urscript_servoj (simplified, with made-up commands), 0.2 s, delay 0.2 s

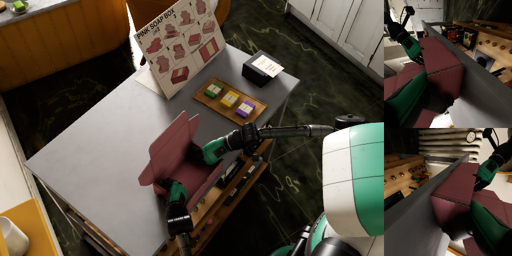R joints 42 44 -47 105 45 -37 -64, 599 -112 767, 80 -8 -60, 2 99 -12, 3, tips 15 35 124, 24 54 125, 3 53 124, -13 52 121, -27 52 109. L joints 34 36 -37 106 43 -42 -74, 595 95 773, 82 6 -57, 1 99 11, 8, tips 15 -36 124, 21 -59 125, 4 -58 125, -12 -56 122, -27 -56 109. Torso joints 179. Base. Camera 172 475 1904, 36 -47 -81, -80 -60 -1
right: servoj([0.7361, 0.7645, -0.8279, 1.8250, 0.7871, -0.6470, -1.1239])
right: rq_move(246)
right: set_thumb([0.015, 0.035, 0.124])
right: set_index([0.024, 0.054, 0.125])
right: set_middle([0.003, 0.053, 0.124])
right: set_ring([-0.013, 0.052, 0.121])
right: set_little([-0.027, 0.052, 0.109])
left: servoj([0.5875, 0.6290, -0.6404, 1.8470, 0.7539, -0.7291, -1.2916])
left: rq_move(235)
left: set_thumb([0.015, -0.036, 0.124])
left: set_index([0.021, -0.059, 0.125])
left: set_middle([0.004, -0.058, 0.125])
left: set_ring([-0.012, -0.056, 0.122])
left: set_little([-0.027, -0.056, 0.109])
set_torso([0.179])
set_base([0.000, 0.000, 0.0000])

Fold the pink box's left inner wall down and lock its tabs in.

right: servoj([0.7329, 0.7573, -0.8391, 1.8038, 0.7897, -0.6365, -1.1360])
right: rq_move(255)
right: set_thumb([0.020, 0.073, 0.105])
right: set_index([0.019, 0.036, 0.116])
right: set_middle([0.004, 0.046, 0.120])
right: set_ring([-0.012, 0.048, 0.120])
left: servoj([0.5646, 0.6253, -0.6517, 1.8190, 0.7318, -0.6728, -1.3162])
left: rq_move(234)
left: set_thumb([0.015, -0.035, 0.124])
left: set_index([0.021, -0.060, 0.125])
left: set_middle([0.004, -0.056, 0.125])
left: set_ring([-0.012, -0.055, 0.121])
set_torso([0.177])
set_base([0.000, 0.000, -0.0003])
